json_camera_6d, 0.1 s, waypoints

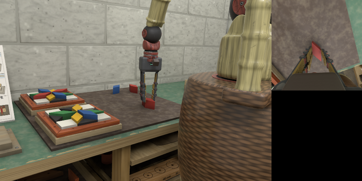R 57 28 1042, -4 97 23, 97 -2 25, 34. Base. Camera 1186, 5 -97 -23
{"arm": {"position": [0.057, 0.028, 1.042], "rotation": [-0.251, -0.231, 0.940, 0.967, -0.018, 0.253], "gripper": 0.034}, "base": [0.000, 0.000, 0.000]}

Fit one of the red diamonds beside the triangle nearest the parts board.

{"arm": {"position": [0.058, 0.008, 1.037], "rotation": [-0.252, -0.232, 0.940, 0.967, -0.012, 0.256], "gripper": 0.025}, "base": [0.000, 0.000, 0.000]}
